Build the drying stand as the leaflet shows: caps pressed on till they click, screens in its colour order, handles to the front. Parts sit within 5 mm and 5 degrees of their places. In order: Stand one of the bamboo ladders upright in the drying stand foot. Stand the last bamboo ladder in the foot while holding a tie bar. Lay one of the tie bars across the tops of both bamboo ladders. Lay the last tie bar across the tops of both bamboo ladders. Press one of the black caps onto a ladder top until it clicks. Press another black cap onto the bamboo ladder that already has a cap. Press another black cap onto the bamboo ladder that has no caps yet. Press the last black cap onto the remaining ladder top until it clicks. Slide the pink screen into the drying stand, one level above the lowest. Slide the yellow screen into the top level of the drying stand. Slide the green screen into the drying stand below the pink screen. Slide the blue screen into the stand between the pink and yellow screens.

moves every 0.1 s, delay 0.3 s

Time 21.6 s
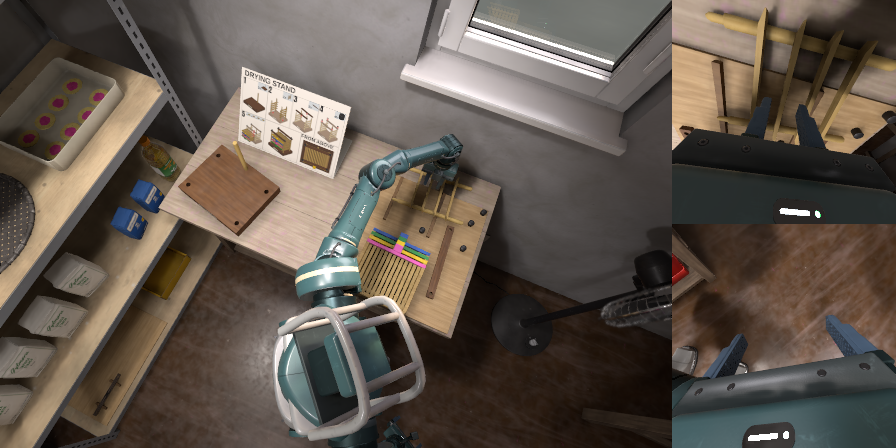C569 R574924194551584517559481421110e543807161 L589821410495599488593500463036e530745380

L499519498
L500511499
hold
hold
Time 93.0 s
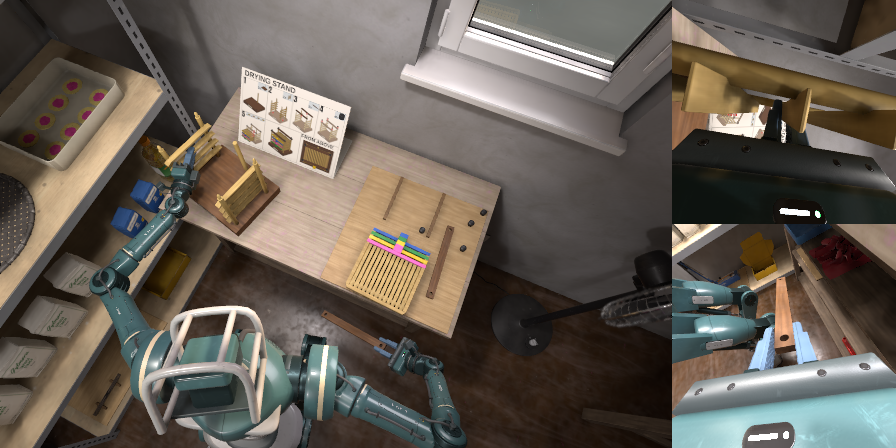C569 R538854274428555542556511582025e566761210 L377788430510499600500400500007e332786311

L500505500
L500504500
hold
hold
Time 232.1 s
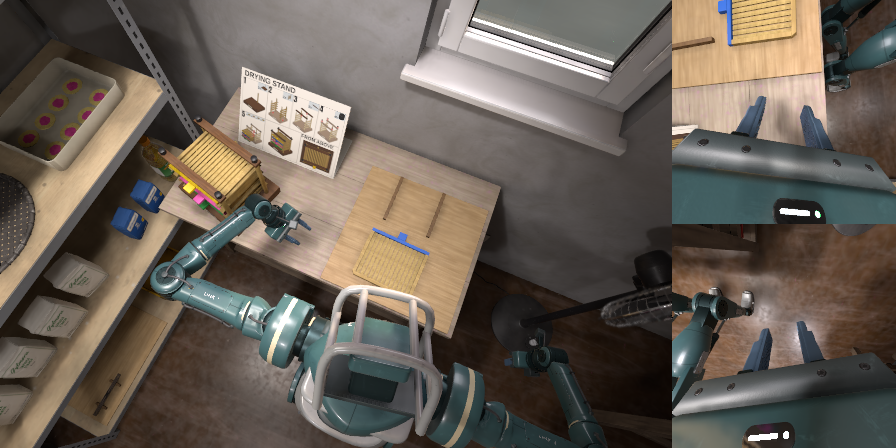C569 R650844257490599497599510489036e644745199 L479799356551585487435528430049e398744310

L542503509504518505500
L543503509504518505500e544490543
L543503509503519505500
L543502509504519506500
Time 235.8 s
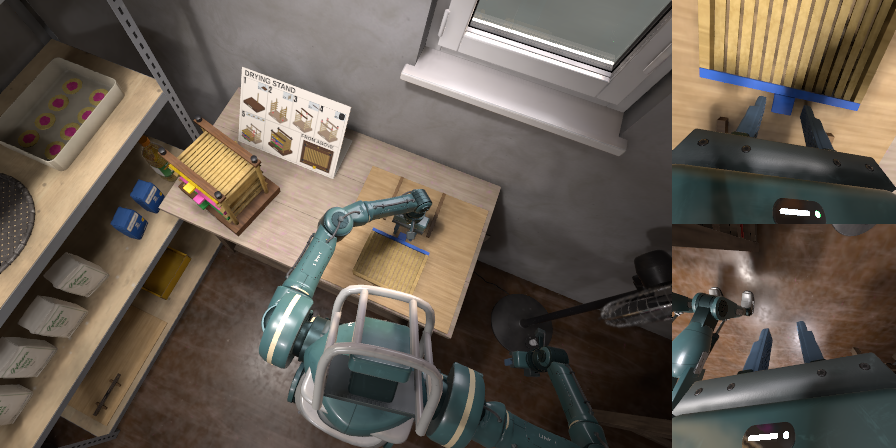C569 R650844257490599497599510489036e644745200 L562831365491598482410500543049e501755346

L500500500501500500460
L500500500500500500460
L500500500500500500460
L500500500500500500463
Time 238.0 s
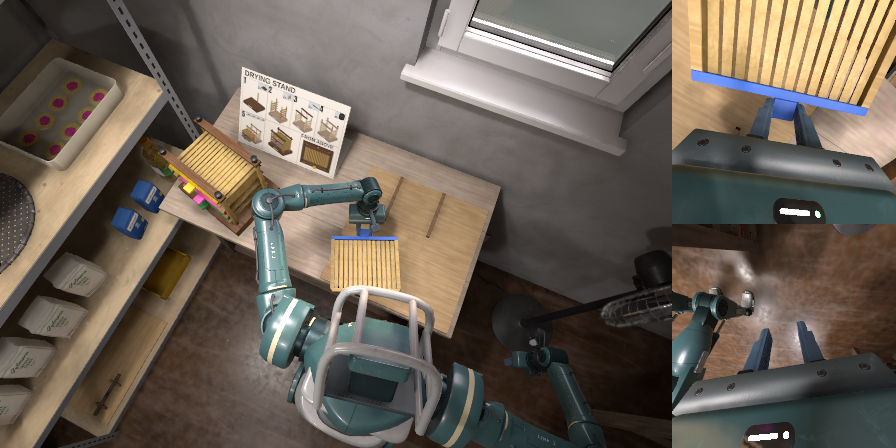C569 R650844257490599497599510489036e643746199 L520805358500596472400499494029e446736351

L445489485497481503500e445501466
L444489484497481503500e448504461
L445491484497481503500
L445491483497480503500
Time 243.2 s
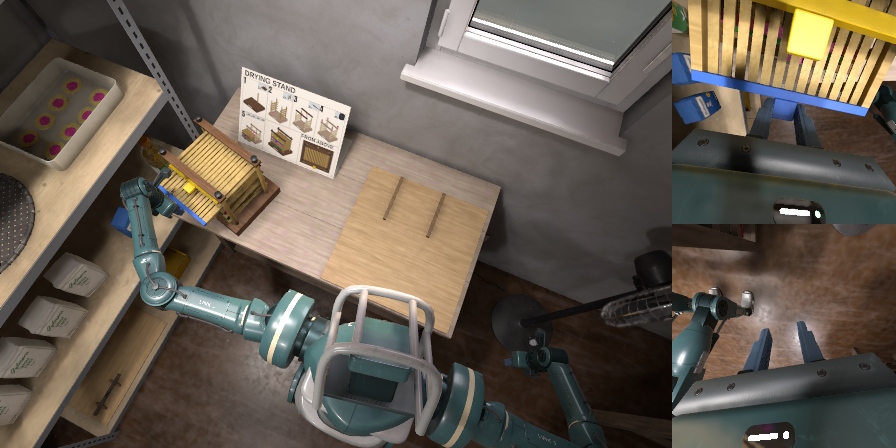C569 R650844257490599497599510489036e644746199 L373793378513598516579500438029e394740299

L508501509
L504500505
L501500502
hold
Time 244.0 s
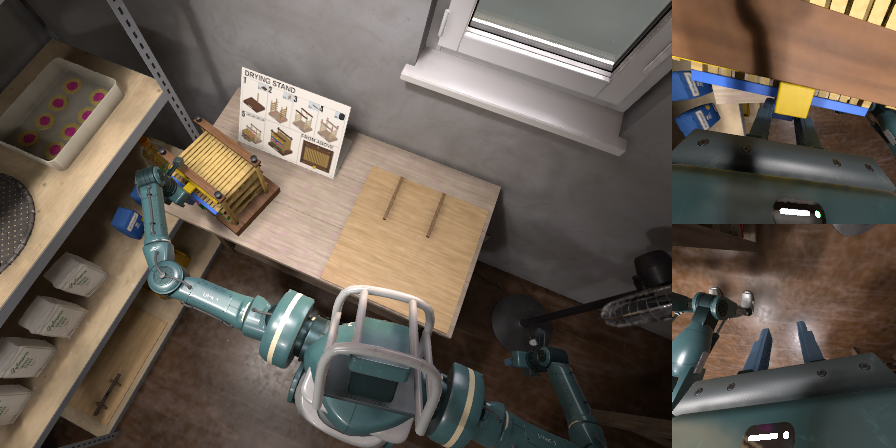C569 R650844257490599497599510489036e644746199 L379794385513598516579500438029e395742305

hold
hold
hold
L500500499504500497500
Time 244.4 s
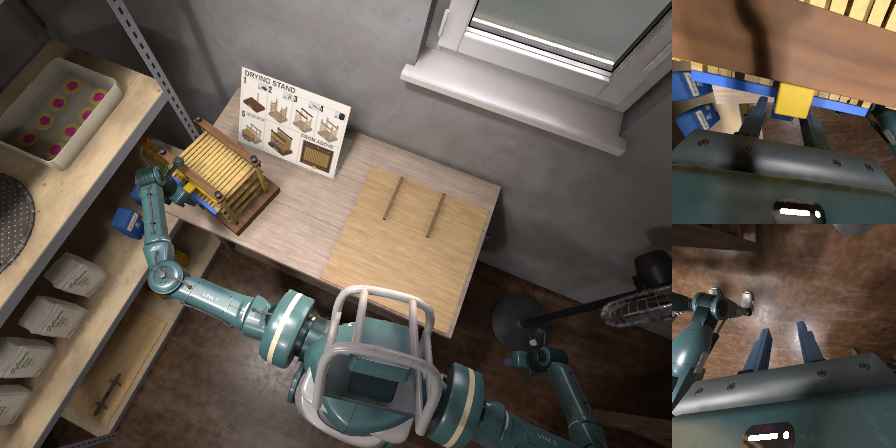C569 R650844257490599497599510489036e644746199 L379794385513598516579500438045e396742305

L500500499508500494500
L499499498511500491500
L500498499513500489500
L501498500515500488500e494502478
L501498500515500488500
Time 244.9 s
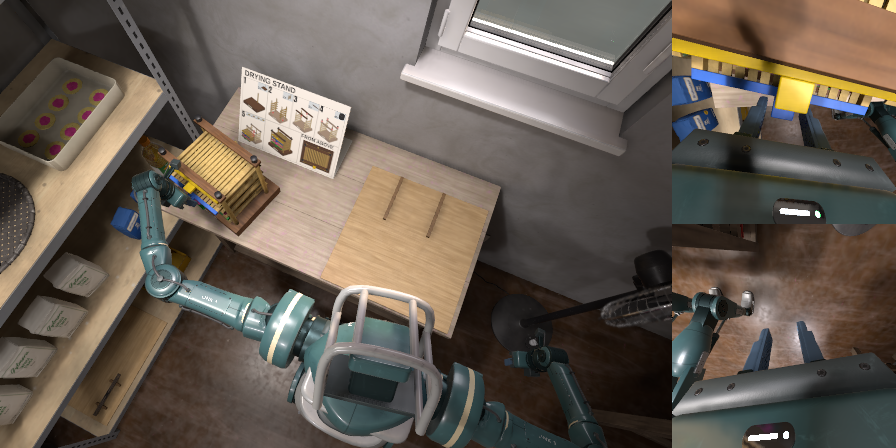C569 R650844257490599497599510489036e644746199 L379794385520595525579500438045e394740301

L502499501515500487500
L502499502515500488500
L503499503514500489500
L504499504513500490500
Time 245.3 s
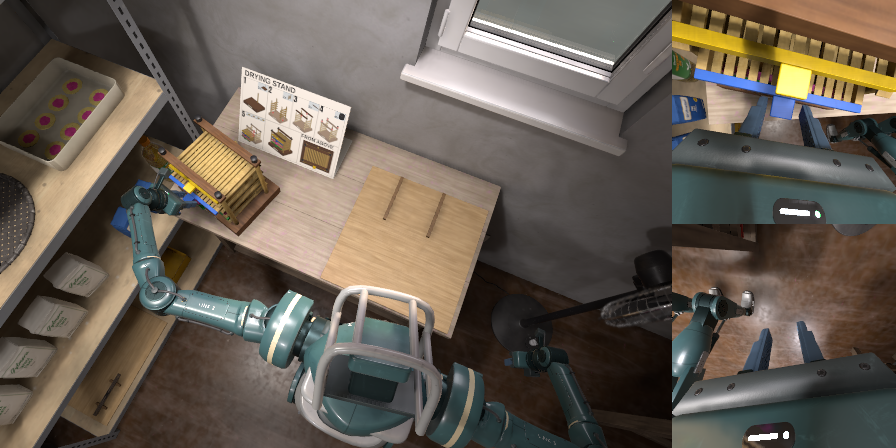C569 R650844257490599497599510489036e644746199 L379793385536582544578499438045e392742293

L506499507509500492500
L509499511505500495500
L513500515
L514500516
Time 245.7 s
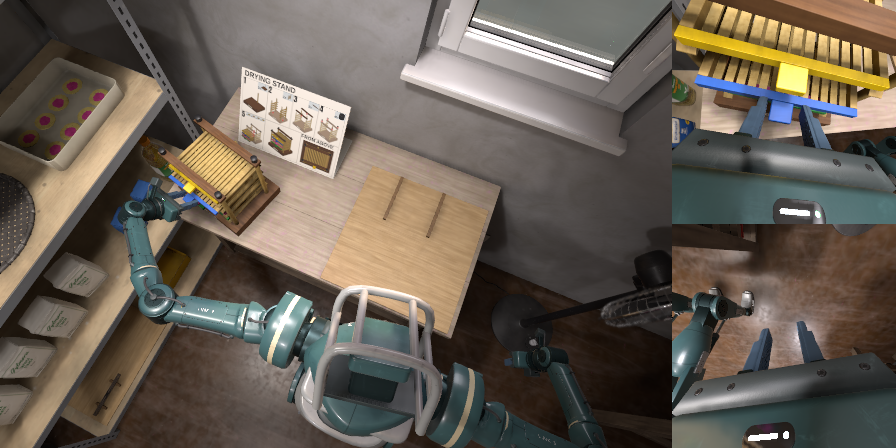C569 R650844257490599497599510489036e644746199 L380793387546567558578499438045e391744290

L509500510
L503501504500500500500
hold
L502501502
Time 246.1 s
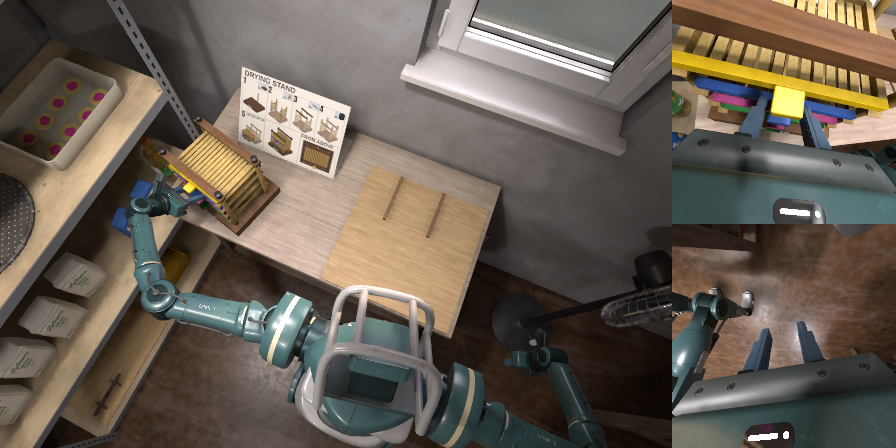C569 R650844257490599497599510489036e644746199 L385792392547566559578499438045e392745293

L501501500
L494500491
L485499480
L478495467
L479491458501500500530
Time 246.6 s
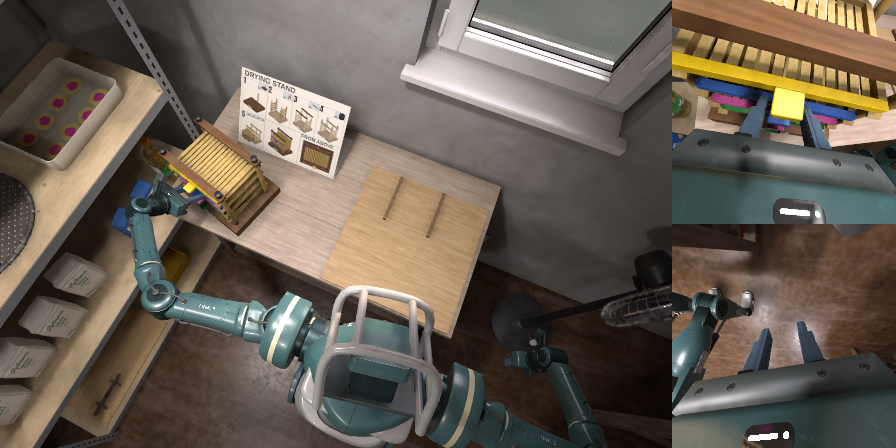C569 R650844257490599497599510489036e644746199 L385792392548565559578499438045e392745293

L485488453
L491486452
L494485453
L495486458
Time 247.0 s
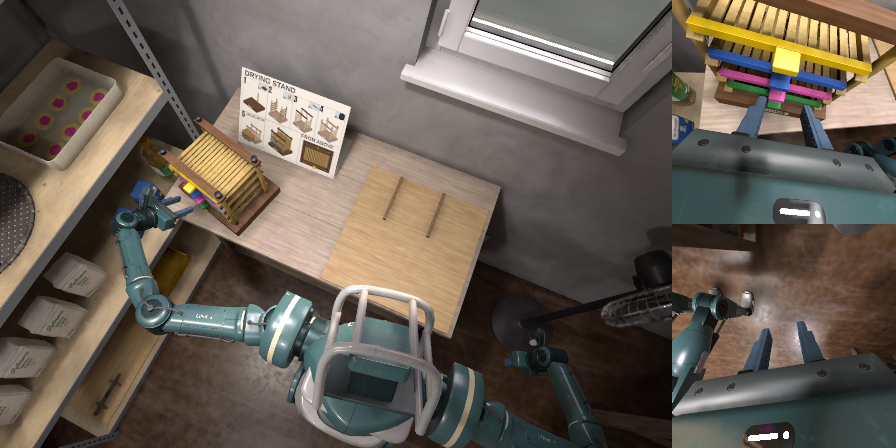C569 R650844257490599497599510489036e644746199 L376789375547565560578500438057e390744279

L497490467
L498493477
L499496487
L499498494
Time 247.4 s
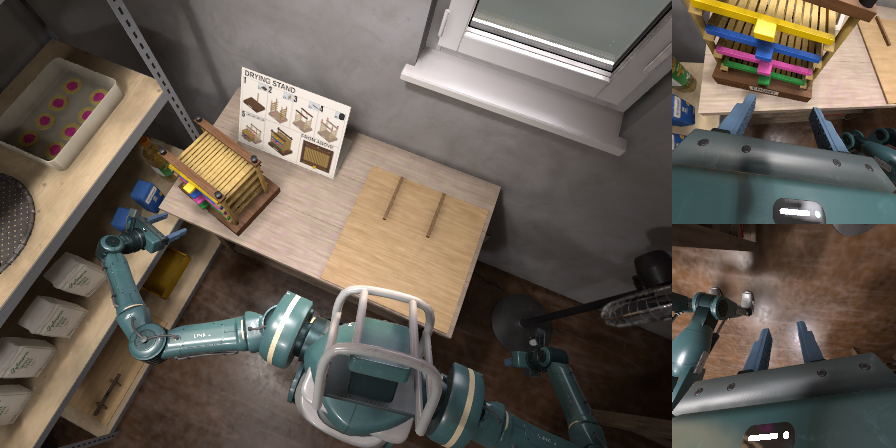C569 R650844257490599497599510489036e644746199 L374784357547565560579500438075e391741263

hold
hold
hold
hold
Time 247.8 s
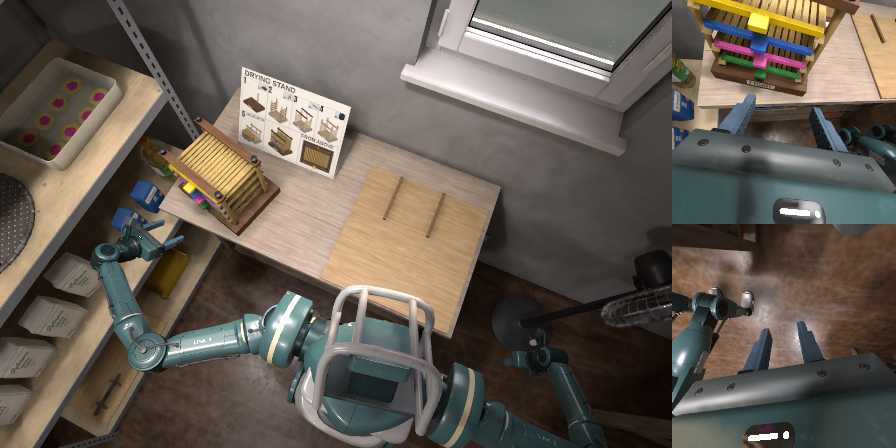C569 R650844257490599497599510489036e644746199 L374783354547565559578500438075e392741260

hold
hold
hold
hold
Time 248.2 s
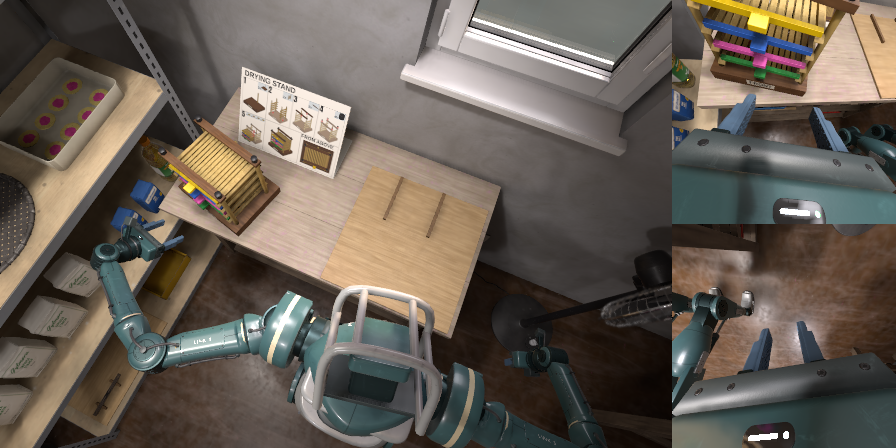C569 R650844257490599497599510489036e644746199 L374783354547565559578500438075e392741260

hold
hold
hold
hold
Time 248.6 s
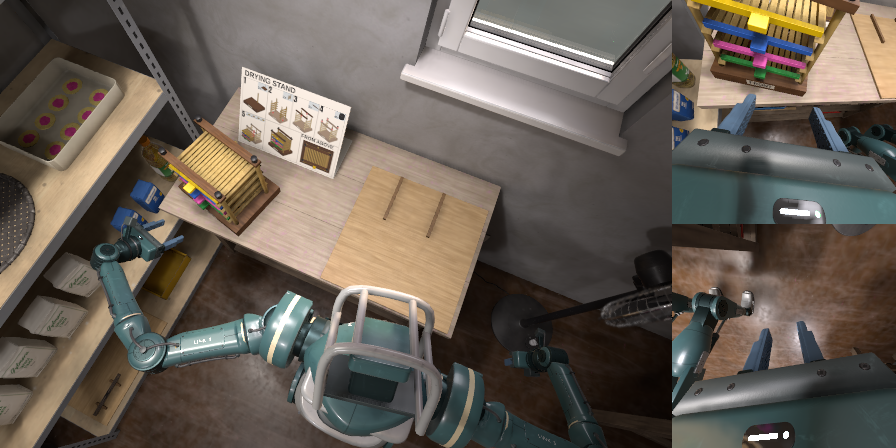C569 R650844257490599497599510489036e644746199 L374783354547565559578500438075e392741260

done
